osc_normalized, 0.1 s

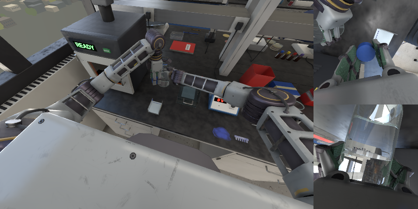R 754 179 107, 65 58 -50, -66 75 0, 105. L 571 186 196, 1 0 -100, -84 -55 -1, 45. Camera 96 23 657, 53 17 -83, 31 -95 0

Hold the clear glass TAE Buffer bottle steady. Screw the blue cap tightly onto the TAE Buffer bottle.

[0.000, 0.000, 0.000, 0.000, 0.000, 0.000, -0.68, 0.022, -0.009, 0.049, 0.001, 0.004, 0.232, 0.38]
